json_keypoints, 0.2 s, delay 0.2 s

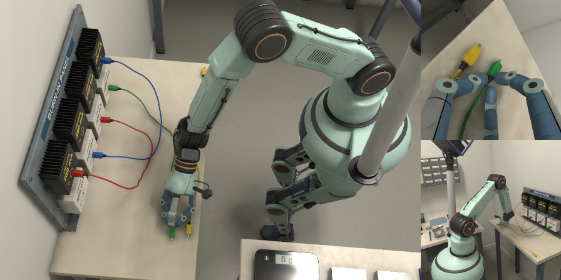R 385 440 18, 2 76 -65, 87 31 38, 14, tips 0 -14 146, 13 7 146, -13 8 147. Base. Camera 235 813 1147, 9 -50 -86, -97 -23 4
{"arm": {"points": [382.9, 349.6, 96.9, 370.4, 435.1, 12.1, 399.6, 445.6, 24.9], "thumb": [0.0, -14.1, 146.3], "index": [13.1, 7.3, 146.4], "middle": [-13.2, 7.7, 146.7]}, "base": [0.0, 0.0, 0.000]}

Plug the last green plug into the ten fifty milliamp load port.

{"arm": {"points": [382.7, 349.5, 92.1, 375.9, 437.1, 9.7, 393.9, 443.5, 17.6], "thumb": [0.0, -8.7, 147.1], "index": [7.2, 4.3, 146.6], "middle": [-5.3, 3.3, 146.8]}, "base": [0.2, 0.1, 0.000]}
